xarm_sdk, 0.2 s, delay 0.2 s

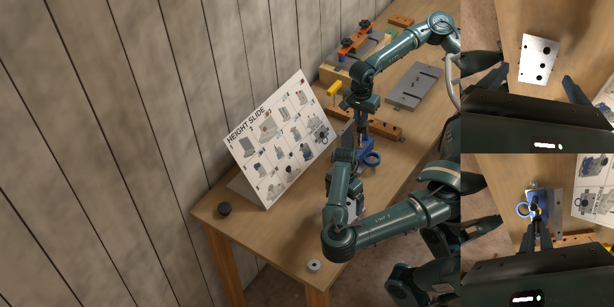R 434 -3 203, 0 0 -100, 100 7 0, 11. L 354 230 82, 0 0 -100, 99 -15 0, 108. Base. Camera -235 1193 1531, 52 -46 -72, -77 -62 -15
right.set_servo_cartesian([433.5, -3.2, 203.0, -179.7, -0.2, 94.2])
right.set_gripper_position(86)
left.set_servo_cartesian([354.3, 230.3, 81.9, -180.0, 0.1, 81.1])
left.set_gripper_position(838)
base.move(0.0, 0.0, 0.0)

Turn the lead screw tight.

right.set_servo_cartesian([433.4, -3.0, 201.7, -179.8, 0.4, 41.0])
right.set_gripper_position(0)
left.set_servo_cartesian([354.3, 230.3, 81.8, -180.0, 0.1, 81.1])
base.move(-0.2, 0.0, 0.0)
